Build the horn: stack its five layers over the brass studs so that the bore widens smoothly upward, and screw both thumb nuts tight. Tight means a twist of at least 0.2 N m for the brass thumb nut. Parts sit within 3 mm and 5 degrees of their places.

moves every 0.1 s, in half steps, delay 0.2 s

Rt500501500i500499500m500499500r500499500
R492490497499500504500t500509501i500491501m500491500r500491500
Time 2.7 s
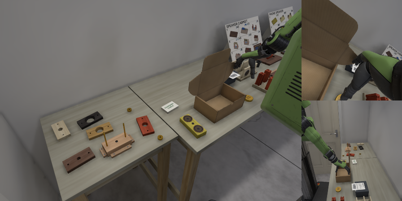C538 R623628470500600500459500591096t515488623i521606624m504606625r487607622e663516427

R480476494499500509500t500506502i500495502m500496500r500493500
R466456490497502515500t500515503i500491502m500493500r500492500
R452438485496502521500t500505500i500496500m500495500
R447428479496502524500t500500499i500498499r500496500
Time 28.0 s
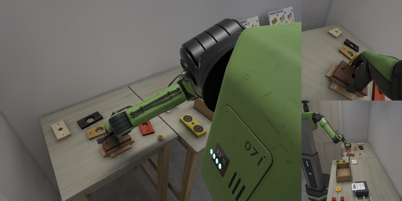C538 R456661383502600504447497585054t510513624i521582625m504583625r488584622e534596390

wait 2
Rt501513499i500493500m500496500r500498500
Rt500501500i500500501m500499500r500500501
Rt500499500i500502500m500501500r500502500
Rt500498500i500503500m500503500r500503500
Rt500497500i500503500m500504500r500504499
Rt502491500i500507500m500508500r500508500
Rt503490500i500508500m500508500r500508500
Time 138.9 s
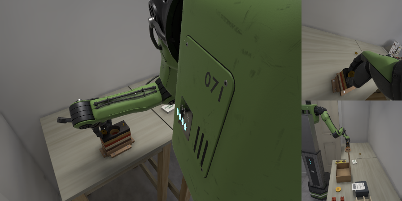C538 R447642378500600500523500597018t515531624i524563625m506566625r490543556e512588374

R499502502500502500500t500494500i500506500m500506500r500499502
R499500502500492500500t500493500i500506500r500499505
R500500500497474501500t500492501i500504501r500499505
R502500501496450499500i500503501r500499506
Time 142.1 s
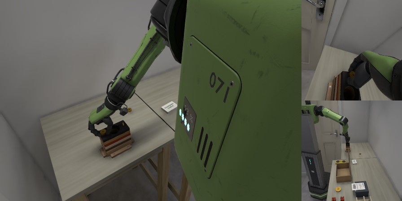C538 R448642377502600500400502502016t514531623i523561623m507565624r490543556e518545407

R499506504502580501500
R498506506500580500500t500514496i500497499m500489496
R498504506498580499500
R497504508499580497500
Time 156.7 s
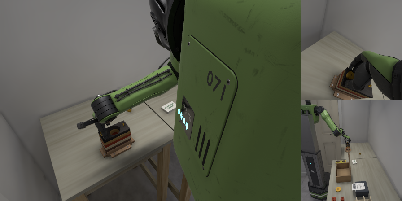C538 R448641378501600500441501581036t515521624i524572626m507573625r490540566e526572391

R501500498500414500500
R500500500499414497500t500502500i500498499m500499499
R499500502499414494500t501507499i500495499m500496499r500500499
R497502501499414494500t501502500i500498500m500499500r500500501
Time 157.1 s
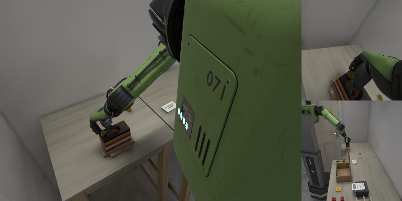C538 R448641377501600501404501528035t515521624i523571625m507572625r490540566e522550405

R497500501498414499500t501507499i500496500m500496500r500500499
R500498500498426503500t500499500i500501500m500500501r500500501
R503498502497444508500t500506499i500497499m500497499r500500499
R502500501497466508500t499501501i500496500m500495500r500500501
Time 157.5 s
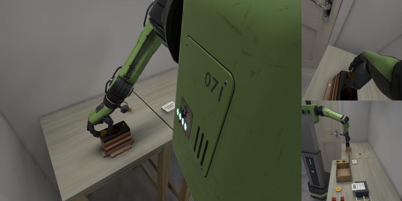C538 R448642378502600501406502466026t516527623i524567625m507569625r490540565e510536409

R500500500499484504500i500497500
Rt499495501i500498501m500496501
R500500500t500503499i500501500m500500499
Rt501512497i499495499m500496498r500500497
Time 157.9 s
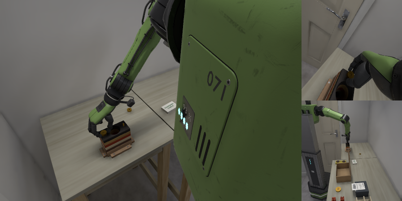C538 R448642378497600501413498451022t515527624i524565625m507564625r490540566e509536410

Rt502520495i499492498m499493497
Ri499492498r500500497
R498498499499508497500t501517495m499493497r500500497
R498498499500522493500i499491497m500492497r500500497
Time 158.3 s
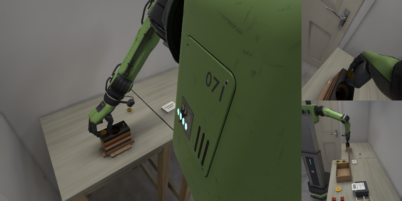C538 R449642378498600501413498451018t516530624i523563625m506563624r490540563e509536410

R497498498501542491500t501513496i499493498m500493498r500500497
R498498499503560495500t501510497i499495498m500495498r500501497
R501498498503570499500i499496499m500495499r500501497
R503498499502574501500t501512497
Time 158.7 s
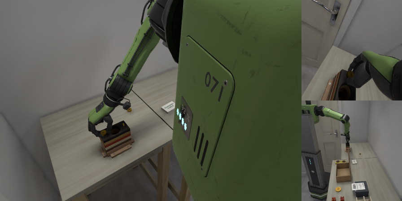C538 R448642378503600501402503479018t515529624i523562625m506563624r490540559e511537409

R501498498499574504500t501513497i499495499m500494498r500501498
R501500498499576504500t502514496i499493498m500493497
R501500498501576503500t502515496m500492497r500501499
R499498497502574501500t502513496r500501499
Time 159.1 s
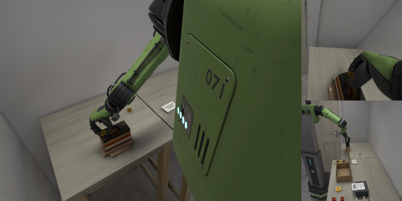C538 R449642378501600499407501536018t514530624i523563625m506564625r490542557e523552404

R498498499500574500500r500501499
R498498499498574499500t502511497i499494499m499493498
R499498502499574497500i499495499
R499498502499574497500t502511497
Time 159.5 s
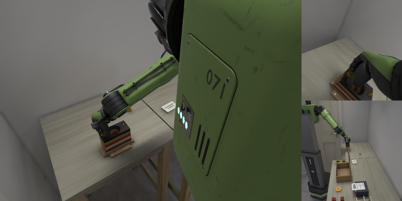C538 R449642378500600499441501581018t515530624i524563625m507564625r490543556e527571391

R499498502501574498500t501510498m500495498
R499498502503574499500t501509498i500496499m500496498
R499500502503566499500t501505499i500498499m500498499
R499500502504550501500t501500500i500501500m500499500
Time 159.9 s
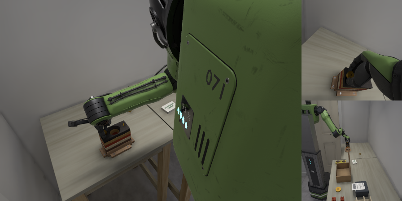C538 R448641378500600498494502600018t514529624i523563625m506563625r490543556e519584379

R498498503504532501500t501499500m500501500
R501500503503516499500t501498500i500503500m500502500
R501500503501506498500t500497500i500504500m500503500
R501500503501502498500t500494500i500507500m500506500r500499502
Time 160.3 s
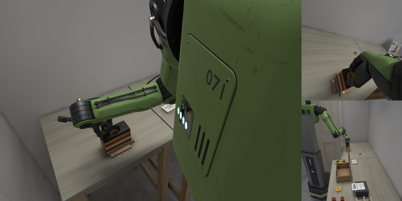C538 R448641378500600500520500598022t515528625i524564625m506565625r490543556e514587375

R499500502500492500500t500494500i500507500m500506500r500499505
R500500500497474501500r500497506
R501498498497450501500i500502500r500498506
R503498499497430501500r500499505
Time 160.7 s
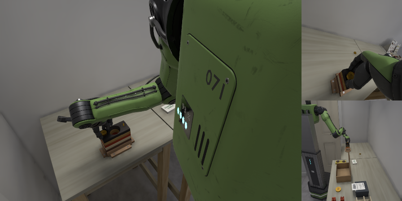C538 R448642378500600500513500599035t515522625i524572625m506572625r490541560e515586376

R501500498498418499500r500500504
R502502497500414500500
R501502496501414503500
R501500496501414503500
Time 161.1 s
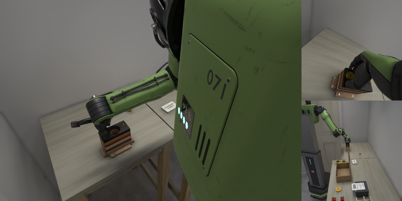C538 R448641378501600499455501590036t515521625i524572625m506572625r490540566e525576387

R502500497501414503500
R503500499500414500500
R500500500499414497500t500504500i500499500m500499500
R497500501499414494500t501508499i500497500m500496499r500500499
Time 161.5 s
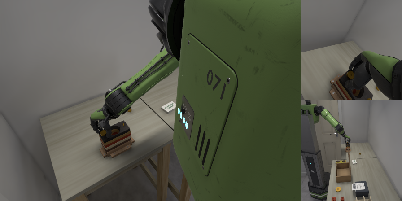C538 R449641378501600500410500543036t515521625i524572625m506572625r490540566e525555402

R497500501499414494500t500503500i500499500m500498500r500501500
R497500501497414498500t500499500i500499500r500500501
R499500502496426502500t500501500i500499500m500499500r500500501
R501500503498444506500t500499500i500498500m500499500
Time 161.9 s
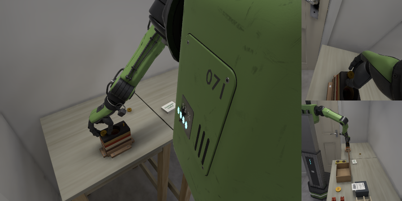C538 R448641378503600501402503479030t515525624i524571625m506570625r490540566e512538409

R502500501500466507500t500504500i500495500m500495500
R502498501499484504500t500504500i500495500
Rt500504500i500495500m500495500
R500500500i500499500m500499500
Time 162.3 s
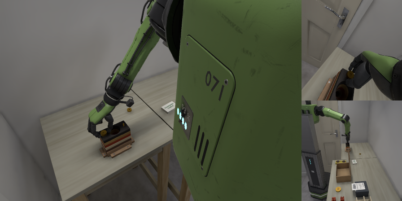C538 R449641378498600501413499451023t515528624i524566625m506566625r490540566e509535410

Rt500507498i499496499m500497499r500500498
Rt501513496i499494498m500495497r500500497
Rt501514495i499493497m500494497r500500497
R498500499499508497500t501515496i499491498m500493498r500500497
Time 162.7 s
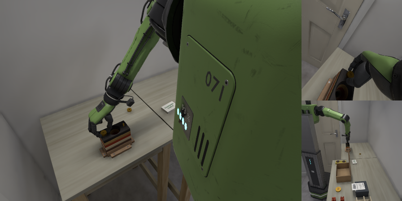C538 R449642378498600500413499451018t515531624i523565625m506564625r490540565e509535410

R498500499499522494500i499491498r500500497
R498502496502540494500m499493498r500500497
R499502497503560495500t502515495r500500497
R500500500502572497500t503514496i499494498m500495498r500501497
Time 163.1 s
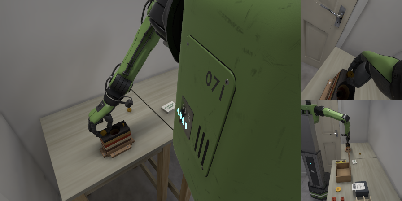C538 R448642378502600501406502466017t514531624i524563625m506562625r490540561e510536409

R500500500502576501500t504512497i499495499m500496499r500501497
R501500498501576503500t504511497m500497499
R501500498499574504500t503510497i499495499r500501498
R501502498501574503500t503509498m500497499
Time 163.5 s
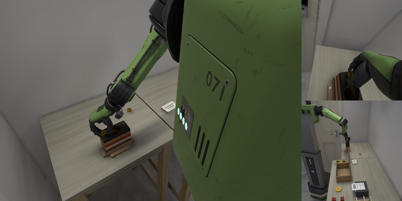C538 R449642378502600500402502522017t514531624i524564625m506563625r490541557e520547406

R499502497499576502500t502508498i499495498m500498499r500501499
R498502499500574500500t502507498r500501500
R498500499499574497500
R497500501499574497500t503509498m500496499
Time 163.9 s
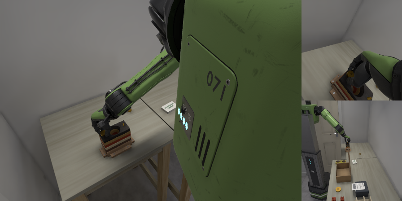C538 R449642378500600499430501571018t515531624i524564625m506563625r490543556e527566395

R497500501498574499500t503512497i498492498m500494498
R499500502500574500500t503514496
R498500503501576498500t503513496
R498500503503568499500t501507498i499496499m500497499
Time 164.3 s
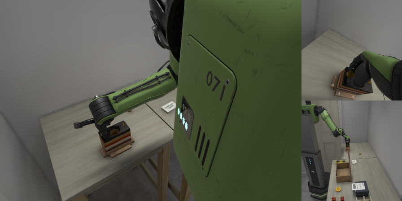C538 R449642377500600498479502598017t515531624i524564625m506563625r490543556e522581382

R498500503504550501500t499500500i501500500m500501500
R498500503503532499500t500499500i500502500m500502500
R498500503501516498500t501498500i500503500m500503500
R499500504501506498500t501497500i500504500m500504500
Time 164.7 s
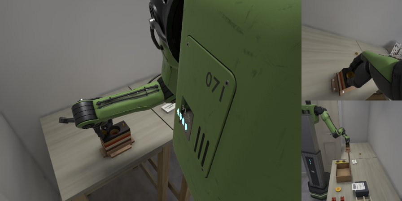C538 R448642378500600500518500598020t513529624i524565625m506564625r490543556e514587375

R501500503t501494500i500506500m500507500r500499502
R500500500500492500500t501493500r500499505
R500500500497474501500t501495500r500497506
R500498500497452501500r500498506
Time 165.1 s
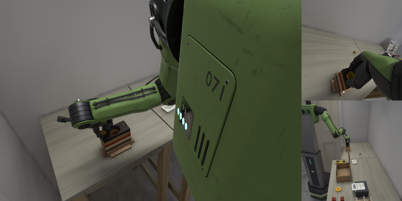C538 R448642378500600500519500598032t514523624i524571625m506571625r490542558e514588375

R503498499497430501500r500499505
R502500497497418501500
R501502496499414502500
R499502497501414503500r500500501
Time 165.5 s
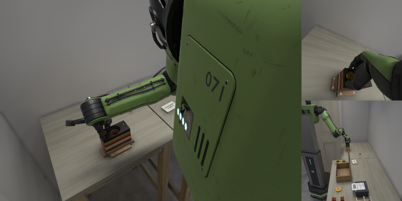C538 R448642378501600498471502596036t515521624i524572625m506572625r490540565e523580384

R502500497501414503500
R502500497502414501500
R501500498500412500500
R500500500499414497500t500502500i500499500
